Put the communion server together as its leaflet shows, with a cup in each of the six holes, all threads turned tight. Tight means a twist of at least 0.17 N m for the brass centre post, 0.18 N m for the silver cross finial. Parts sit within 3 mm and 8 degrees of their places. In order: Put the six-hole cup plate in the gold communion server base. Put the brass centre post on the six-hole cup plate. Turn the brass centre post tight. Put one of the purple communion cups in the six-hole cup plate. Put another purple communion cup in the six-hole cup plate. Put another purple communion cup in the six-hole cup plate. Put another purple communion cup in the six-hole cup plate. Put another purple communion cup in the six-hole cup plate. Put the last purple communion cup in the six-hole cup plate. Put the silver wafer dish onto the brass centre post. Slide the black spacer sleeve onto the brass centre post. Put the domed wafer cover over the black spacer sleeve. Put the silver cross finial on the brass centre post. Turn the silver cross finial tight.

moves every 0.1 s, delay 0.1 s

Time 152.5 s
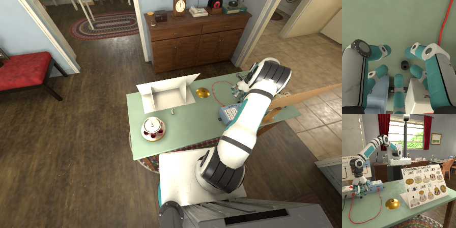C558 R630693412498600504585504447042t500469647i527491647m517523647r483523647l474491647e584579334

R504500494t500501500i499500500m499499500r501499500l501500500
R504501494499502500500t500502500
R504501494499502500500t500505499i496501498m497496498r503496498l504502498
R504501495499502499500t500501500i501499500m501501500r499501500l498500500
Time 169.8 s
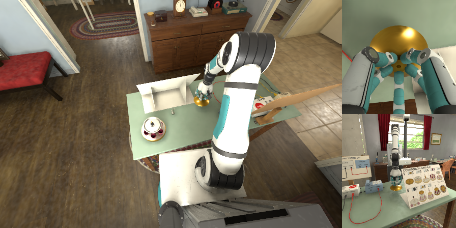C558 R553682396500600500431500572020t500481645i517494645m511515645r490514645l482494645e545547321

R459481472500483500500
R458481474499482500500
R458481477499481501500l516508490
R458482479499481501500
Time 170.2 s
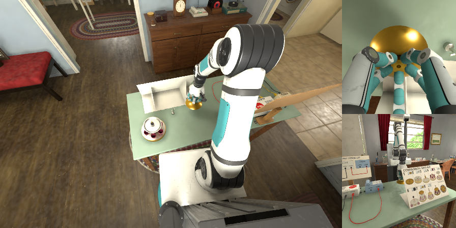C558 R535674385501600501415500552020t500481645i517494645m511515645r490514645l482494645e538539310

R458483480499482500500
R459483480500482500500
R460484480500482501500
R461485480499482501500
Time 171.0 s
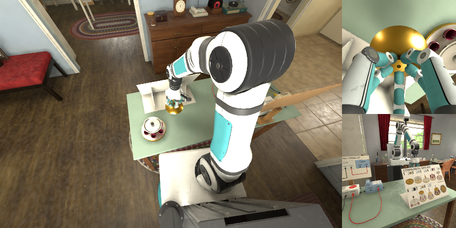C558 R502662369500600500400500503020t500482645i517494645m511515645r490514645l482494645e530533296

R463493477500482500500
R465496475499482501500
R466499473499482501500
R467502472500482501500
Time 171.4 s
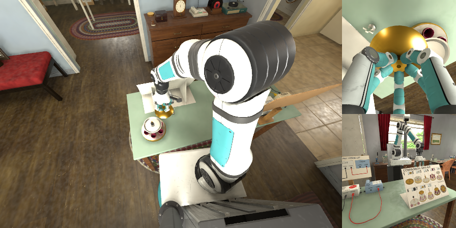C558 R484660357500600500404500472020t500482645i517494645m511515645r490514645l482494645e526532290

R469505471500482500500
R473508473500484500500
R478509478500486501500
R487505487499492501500
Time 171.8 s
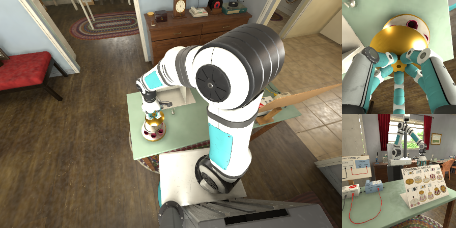C558 R471663346501600501414501449020t500482645i517494645m511515645r490514645l482494645e521533289

hold
R501499500500500501500
hold
Ri481504489m488486489l516508490
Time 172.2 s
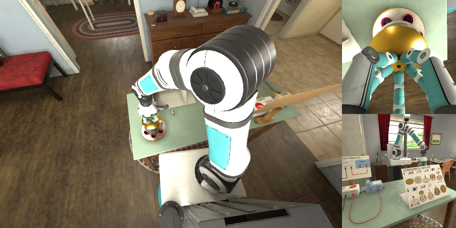C558 R468664344500600500416500445020t500482645i517494645m511515645r490514645l482494645e521533289

R501499499
R501504499
R501510499499500499500
R501513499
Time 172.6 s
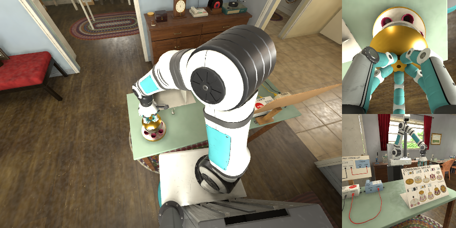C558 R468665344500600500416500445020t500482645i517494645m511515645r490514645l482494645e519534290

R501512499
R502508499
R501505499500500500500
R501503499
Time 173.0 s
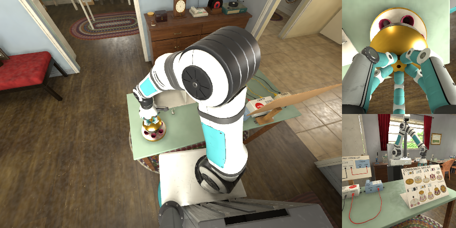C558 R468670344501600499416500445020t500482645i517494645m511515645r490514645l482494645e518535292

R501503499
hold
hold
hold
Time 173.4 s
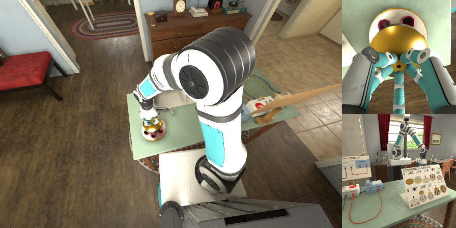C558 R468672344501600499416500445020t500482645i517494645m511515645r490514645l482494645e517535293

R501506499
R501513500i482505490m488486490r510484489
R501513500
R501507499t500509495i486504492m491489492r508488492l512506493
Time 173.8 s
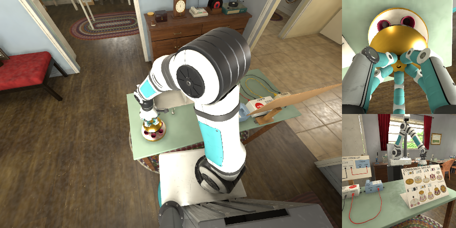C558 R468676344501600499416500445020t500482645i517494645m511515645r490514645l482494645e514537295

R501502499t500503499i495501498m497496498r503496498l504502498
R501500499t500499500i500500499m501500500r500501500l499500500
Ri501500500
Rm500501500r500501500
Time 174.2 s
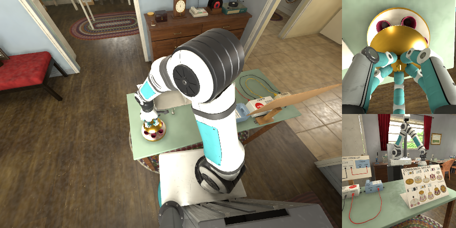C558 R468677344501600499416500445023t500480645i519494646m512516646r489515645l481493645e514537296

Rt500499500i500500499r499501500l499500500
Rt500497500i502499500m501503500r498503500l497499500
Rt500496499i504499499m502503499r497504500l496499499
Ri503499500m503504499
Rt500499500m502502500r498503500l498500500
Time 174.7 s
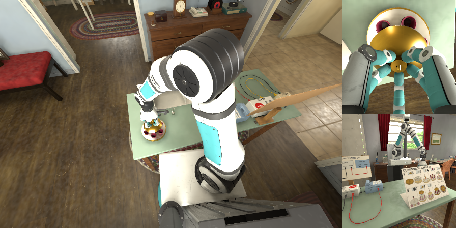C558 R468677344501600499416500445030t500476645i521493645m513519645r487518645l478492644e514537296

Rm501500500l500500501
Rm500500501
Rt500499501i502499501m500501501r499501501l499500501
hold
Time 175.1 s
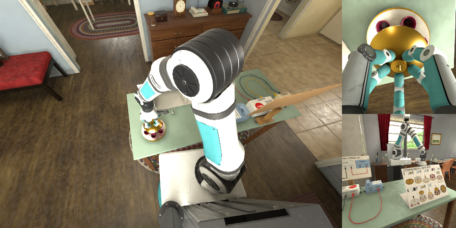C558 R468677344501600499416500445033t500476646i523492645m514520646r485520645l477493645e514537296

hold
R501486499t500495500i505499500m503504500r497503500l494498501
R502473500501500501500i505499500r497505500l493498501
R506470504506498505500t500495501i505499501r497504501l495498501
R512476509510497508500m502502501
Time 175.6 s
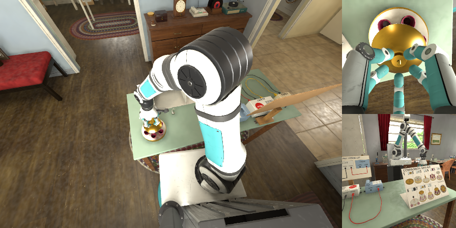C558 R469670344500600501417500445041t500471646i527491646m517523646r483523646l472491646e520533290

R518486516513497510500
R522496522515498510500
R527504527515498508500
R531510531514498505500
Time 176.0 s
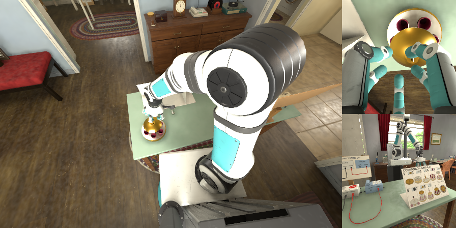C558 R474665351487598517419499442045t500469647i529491647m518525647r482525647l471490647e527531285

R533515533510498501500
R534518534504497497500
R533520533497496493500
R531521531491496490500
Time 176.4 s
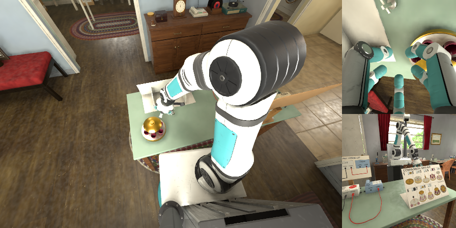C558 R488671365483594530421505439045t500469647i529491647m518525647r482525647l471490647e528532291

R526520526487497490500
R522519522485497491500
R517520516486496493500
R512520511488496494500
